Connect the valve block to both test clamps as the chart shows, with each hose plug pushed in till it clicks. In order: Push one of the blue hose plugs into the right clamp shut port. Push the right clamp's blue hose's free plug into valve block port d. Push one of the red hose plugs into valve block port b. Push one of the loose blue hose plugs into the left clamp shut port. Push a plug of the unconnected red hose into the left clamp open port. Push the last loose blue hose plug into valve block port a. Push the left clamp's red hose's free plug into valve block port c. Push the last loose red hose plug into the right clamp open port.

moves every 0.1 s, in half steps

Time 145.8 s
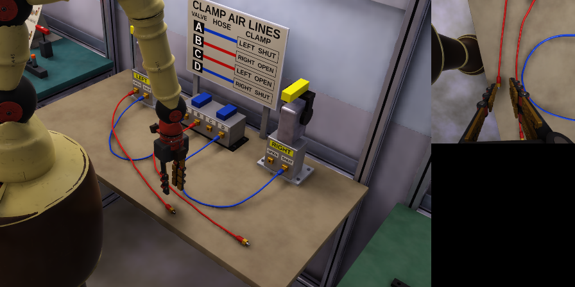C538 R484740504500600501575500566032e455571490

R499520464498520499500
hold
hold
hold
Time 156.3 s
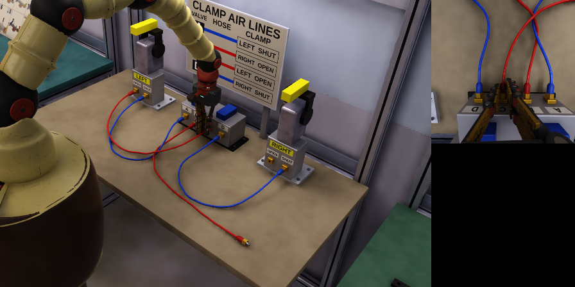C538 R507746589498600497418500558015e460601536

R499496497
R500496500500500500517
hold
hold
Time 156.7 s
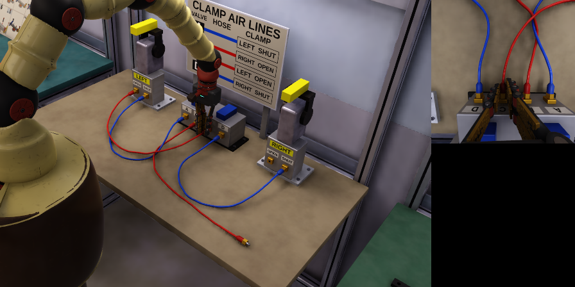C538 R507746589498600497418500558016e460601536

hold
hold
hold
R501492494
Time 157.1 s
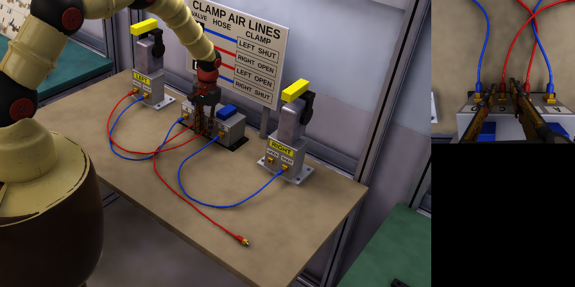C538 R507746589498600497418500558032e460601536

R501470479500502500500
R504448460500506500500
R509446437500518500500
R513460419500530500500
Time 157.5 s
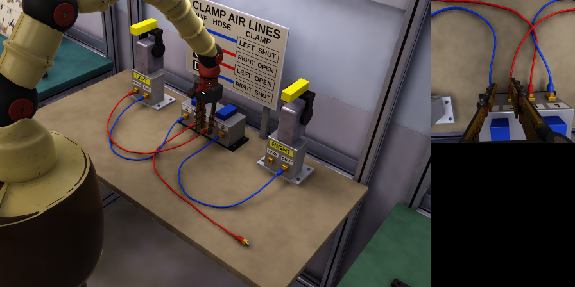C538 R508737579498600497424500565032e459592530

R520478411500536500500
R524490412500536500500
R524498409498536499500
R524498409498536499500
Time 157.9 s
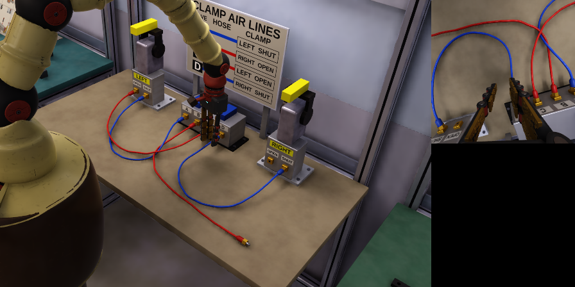C538 R513736561498600498444500583032e462586520

R521496409498536499500
R521496409498536499500
R521496409498536499500
R521498409498536499500
